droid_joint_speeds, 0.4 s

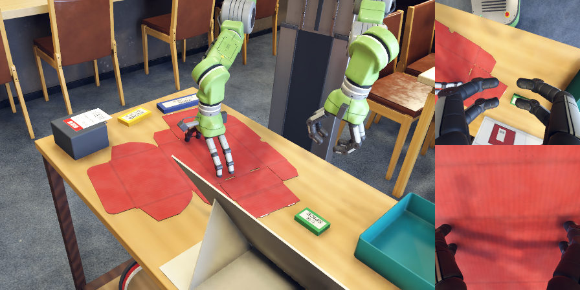R joints -17 8 47 29 148 102 -76, 542 -57 2, 0 0 -100, -47 -88 0, 126, tips 18 -95 132, 18 96 133, -18 96 133, -18 -96 133. L joints 14 -9 60 61 130 149 19, 494 257 139, 0 -18 -98, 0 98 -18, 26, tips 18 21 131, 18 -21 131, -18 -21 131, -18 21 131. Torso joints 747. Base. Camera 1336 441 672, -72 -42 -56, -53 85 4

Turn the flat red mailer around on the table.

[0.00, 0.02, -0.04, -0.01, 0.02, -0.03, 0.01, 0.00, 0.000, 0.000, 0.000, 0.000, 0.000, 0.000, 0.000, 0.000, 0.000, 0.000, 0.000, 0.000, 0.00, 0.01, -0.01, -0.01, 0.00, 0.00, 0.00, 0.79, 0.000, 0.000, 0.000, 0.000, 0.000, 0.000, 0.000, 0.000, 0.000, 0.000, 0.000, 0.000, 0.000, 0.000, 0.000, 0.000]
